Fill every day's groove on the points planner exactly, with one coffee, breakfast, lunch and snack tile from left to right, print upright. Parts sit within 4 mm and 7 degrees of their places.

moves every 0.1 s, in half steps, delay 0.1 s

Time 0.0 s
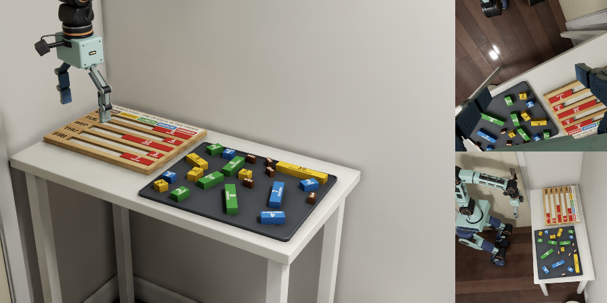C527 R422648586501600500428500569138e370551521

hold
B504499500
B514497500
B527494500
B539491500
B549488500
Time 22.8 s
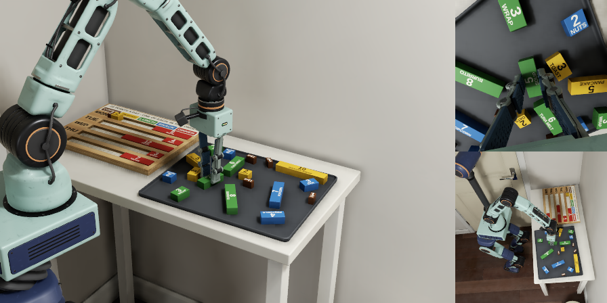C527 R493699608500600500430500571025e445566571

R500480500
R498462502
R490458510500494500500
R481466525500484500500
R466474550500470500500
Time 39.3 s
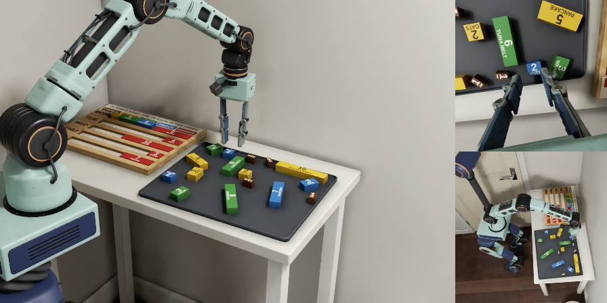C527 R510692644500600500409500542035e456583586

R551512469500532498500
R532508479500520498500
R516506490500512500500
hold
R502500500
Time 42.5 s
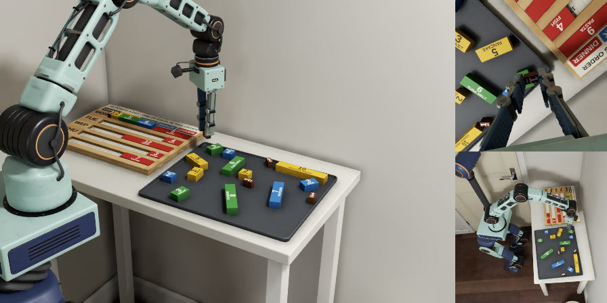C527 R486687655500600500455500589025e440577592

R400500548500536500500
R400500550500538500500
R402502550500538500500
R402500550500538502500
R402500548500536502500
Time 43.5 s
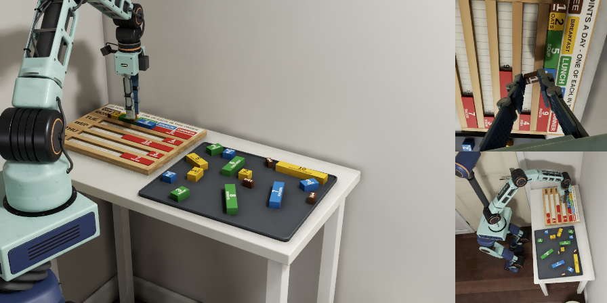C527 R432688683500600500524500597025e411581606

R415510543500532500500
R431510533502526500500
R452508523502518502500
R472504514500510502500
R487502507
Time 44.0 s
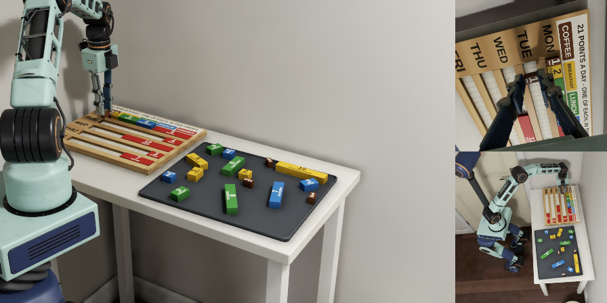C527 R411690693500600500549500587025e399588612

R497500503500502500500
R500500500
hold
R500502500
R500508500
R500516500
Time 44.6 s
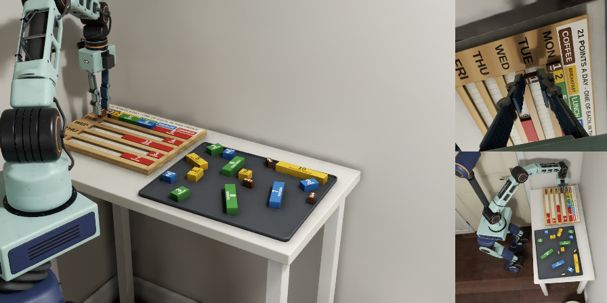C527 R409690694500600500551500586025e399590613

R498520500
R498520500
R498518500
R498516500
R498512500
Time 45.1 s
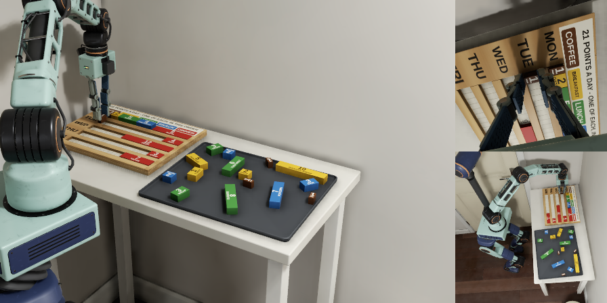C527 R409695694500600500551500586025e399592614

R498506500500500500510
hold
R500502500
hold
R502498500
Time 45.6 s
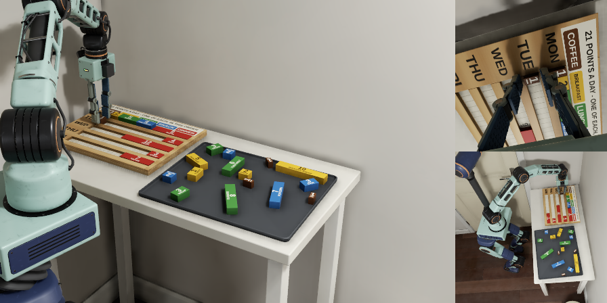C527 R409697694500600500551500586035e398592614

R500482500
R502468500
R513470493
R530480485
R557488471
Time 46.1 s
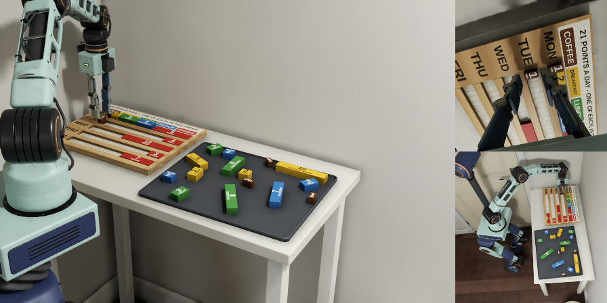C527 R410692694500600500551500586035e399590613

R581490460
R596492453
R600496450
R600498450
R599498448
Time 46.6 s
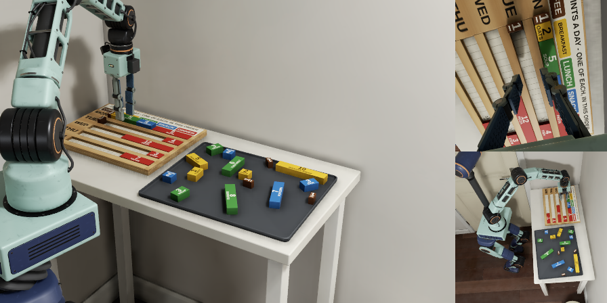C527 R431690683500600500551500586035e408582607

R598500450
R598500450
R602500450
R598500452
R598500452
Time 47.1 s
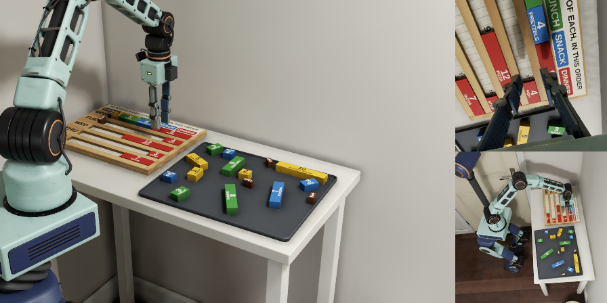C527 R459690668500600500551500586035e421577601

R600500450
R600500450
R598500450
R598500450
R600500450
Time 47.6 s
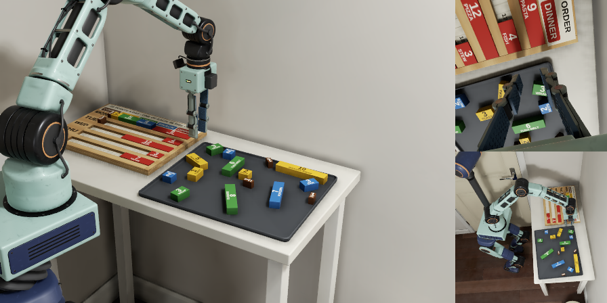C527 R486690654500600500551500586035e434578597

R600502450502502500500
R598500450
R598500450500500498500
R600500450
R600504452
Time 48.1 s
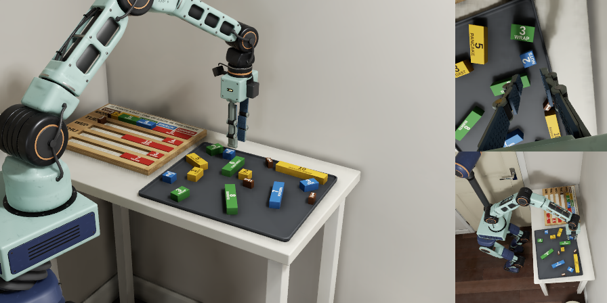C527 R513689640500600500552500586035e449583593

R598506450
R598510450
R598514450
R585516457
R569514467
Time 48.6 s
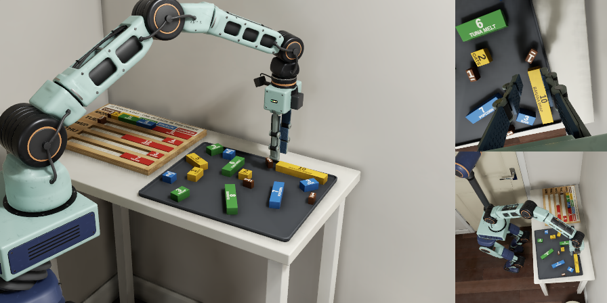C527 R540692626500600499552501586035e466596588

R548510477
R530508485
R513504493
hold
hold
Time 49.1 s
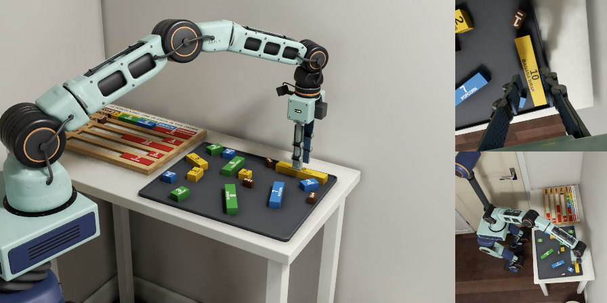C527 R552694620500600500552500586035e474605584

hold
hold
R500514502
R501526504500502500500
R501524504
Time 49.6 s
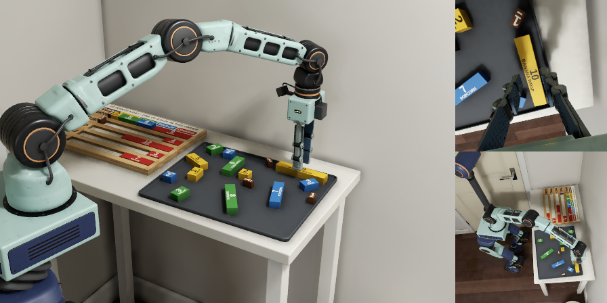C527 R552695620500600500552500586035e474605585

R500512502
R500504500
hold
R500500500500500500479
hold
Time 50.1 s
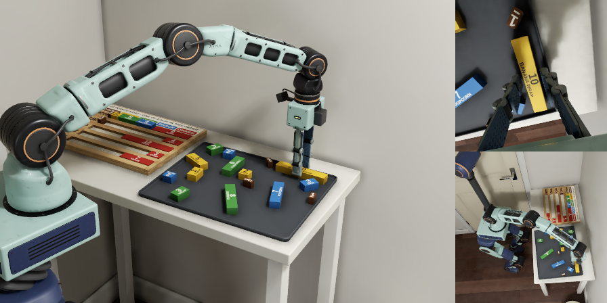C527 R552699620500600500552500585035e475607585

hold
hold
hold
hold
R500496500
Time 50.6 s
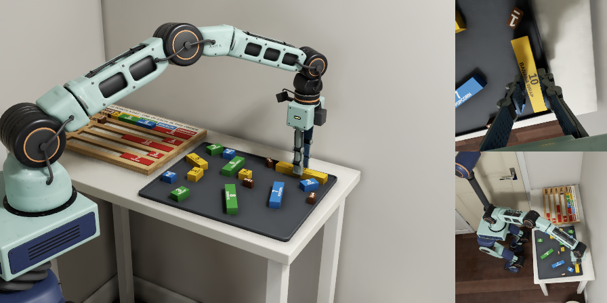C527 R552699620500600500552500585025e475607585

R500478500
R498460500
R487458507
R472466514
R447476528
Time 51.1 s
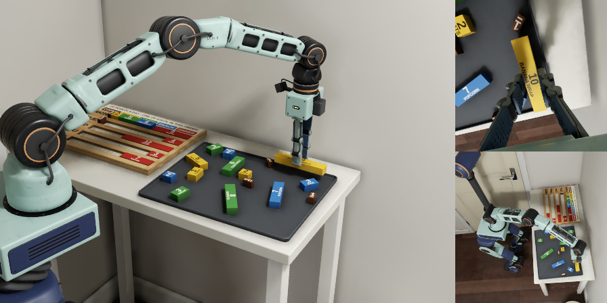C527 R550691621500600500552500585025e473603585

R422480537
R407486544
R404492547
R406496547
R406498547
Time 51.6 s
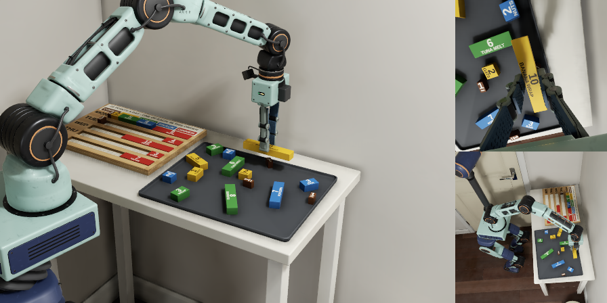C527 R528688633501600500553500585025e458588589

R406500547
R406500547
R405498545
R404498547
R404500547500498502500
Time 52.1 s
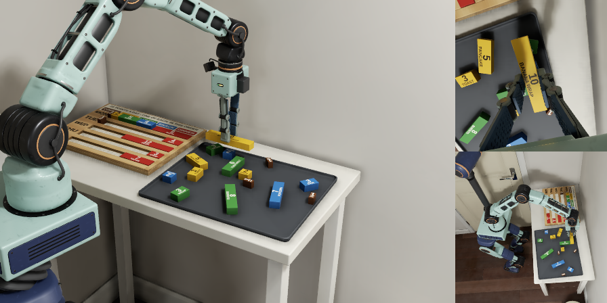C527 R502687646501600500553500585025e443580593

R408500546
R407500544
R404500547
R406500547
R406500547
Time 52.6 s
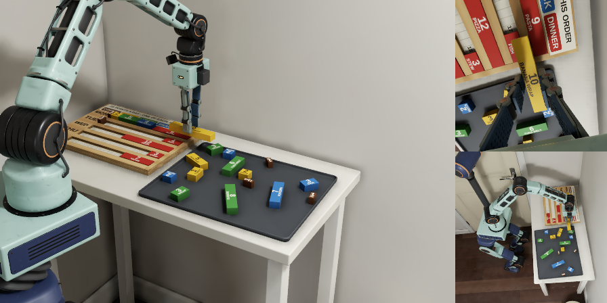C527 R476687659500600500552500586025e430576597

R406498547
R407500544
R407502544
R408504546
R408506546
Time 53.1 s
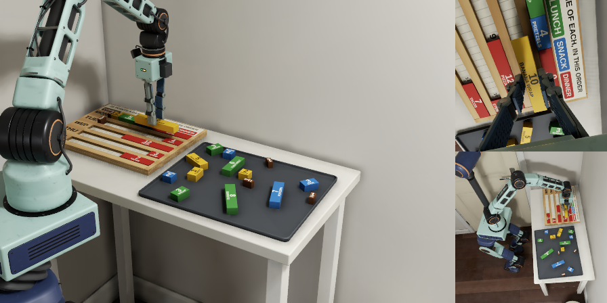C527 R450688672500600500552500586025e418576601

R408508546
R417510540500498500500
R433510531
R454506522
R472504514
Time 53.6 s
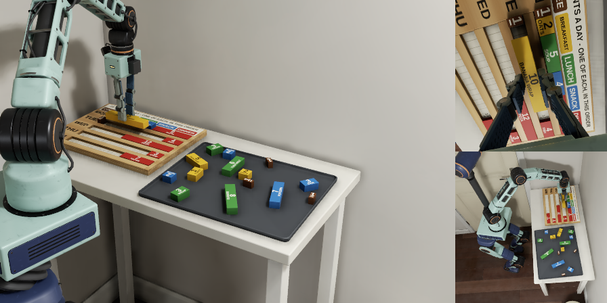C527 R428690683500600500551500586025e408581607

R489502506
hold
R500500500
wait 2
R500506500
R500514498
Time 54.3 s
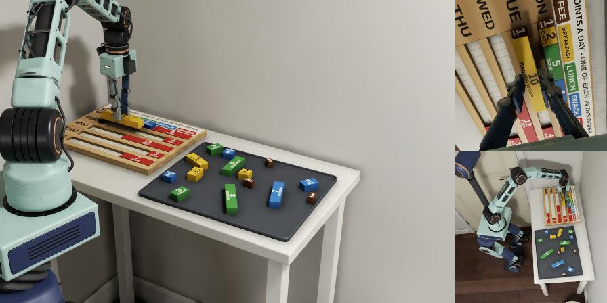C527 R426691684500600500551500586025e406582607

R498520498
R498522500
R498520500
R498516502
R498510500
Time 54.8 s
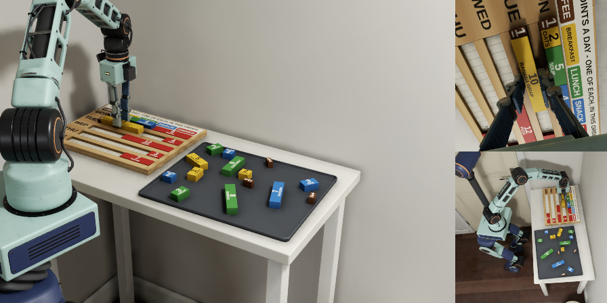C527 R425696684500600500551500586025e406584609

R498506500500500500510
R500502500
hold
hold
R500498500
R500482500
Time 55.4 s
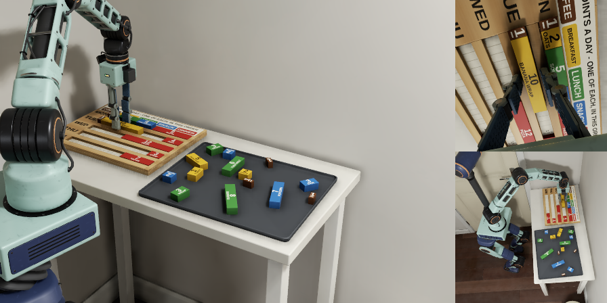C527 R425697684500600500551500586035e406585610

R502468500
R511470494500496500500
R526480488500488500500
R552488477500474500500
R573490466500464500500
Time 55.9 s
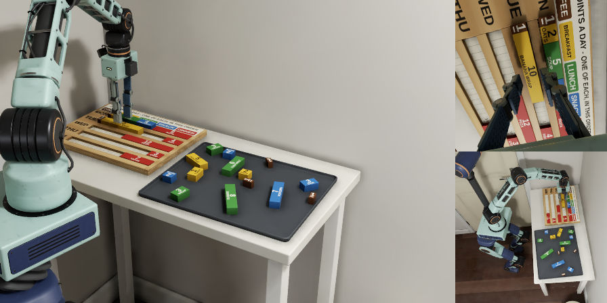C527 R428691683500600500548500588035e407582607

R586492461500460500500
R588496461500458500500
R588498461500458500500
R585500459500458500500
R585500459500458500500
